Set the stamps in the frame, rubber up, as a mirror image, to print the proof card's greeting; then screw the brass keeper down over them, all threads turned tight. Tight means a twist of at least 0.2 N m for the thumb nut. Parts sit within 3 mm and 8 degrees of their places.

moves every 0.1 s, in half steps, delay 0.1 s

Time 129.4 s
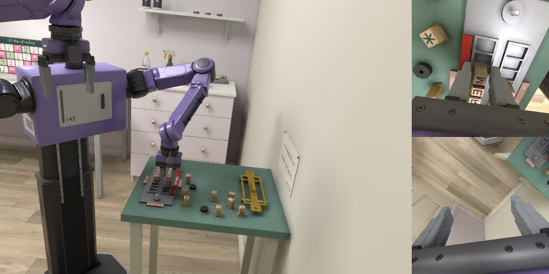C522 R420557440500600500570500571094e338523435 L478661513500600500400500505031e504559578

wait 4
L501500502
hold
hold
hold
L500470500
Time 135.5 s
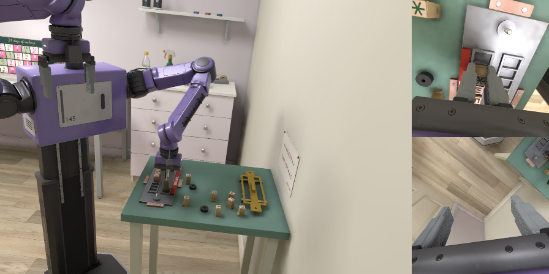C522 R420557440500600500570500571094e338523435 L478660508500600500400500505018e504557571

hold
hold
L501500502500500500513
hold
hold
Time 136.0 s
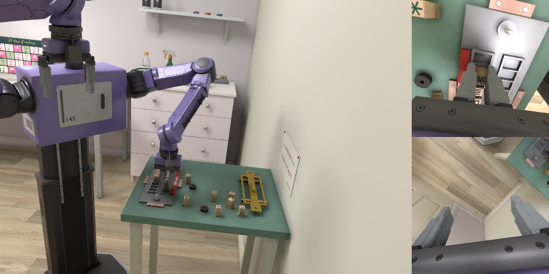C522 R420557440500600500570500571094e338523435 L478661508500600500400500505031e504558571

hold
hold
hold
L499468498
L501442497
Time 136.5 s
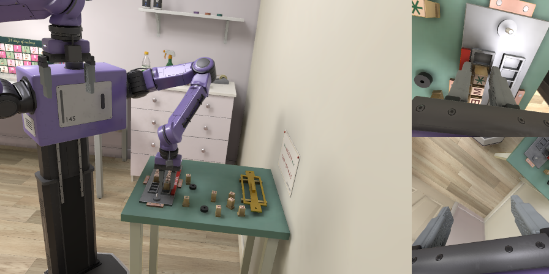C522 R420557440500600500570500571094e338523435 L478660508500600500400500505031e504557572

L510442489
L524464476
L547486454500498500500
L567496434
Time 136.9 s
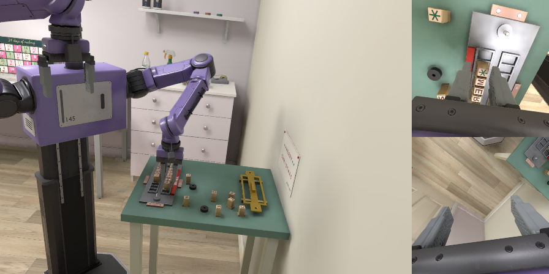C522 R419557440500600500570500571094e338523435 L481652504500600500400500504031e503554573

L577500423500496500500
L576500421
L563506436
L547512454499498498500
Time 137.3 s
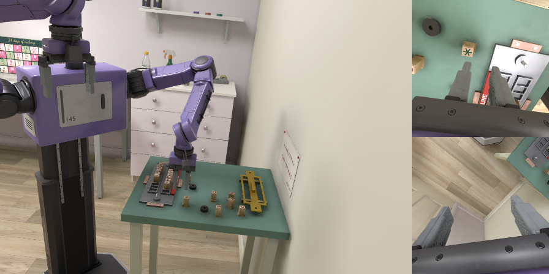C522 R420557440500600500570500571094e338523435 L494652491499600500400499503031e503555564

L526512475
hold
hold
hold
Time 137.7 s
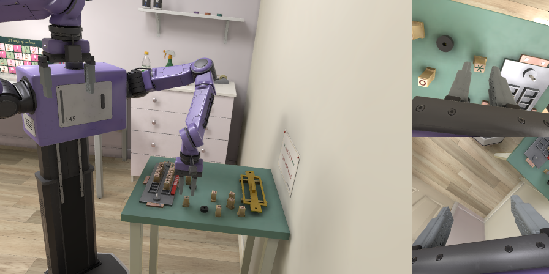C522 R420557440500600500570500571094e338523435 L498654488500600500400500502031e504557561

hold
L500520500
L500542500
L500552500
L500546500
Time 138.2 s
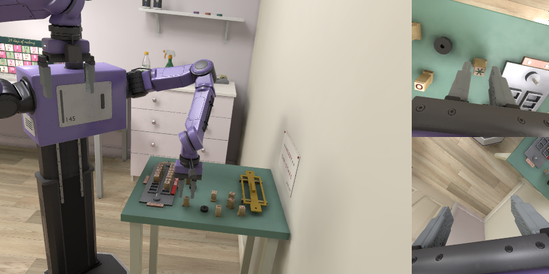C522 R420557440500600500570500571094e338523435 L498659488500600500400500502031e504559559

L500530500
hold
hold
hold
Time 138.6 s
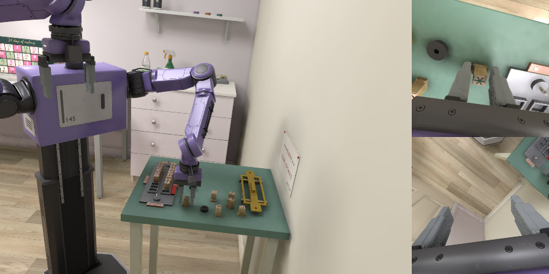C522 R420557440500600500570500571094e338523435 L498663488500600500400500502031e504561557

hold
L500500500500500500469
hold
hold
hold
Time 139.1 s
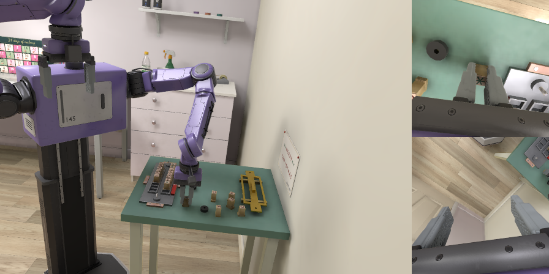C522 R420557440500600500570500571094e338523435 L498663488500600500400500502018e504561558

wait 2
L500470500
L499442503
L483424512
L461426529501502502500
L427448551
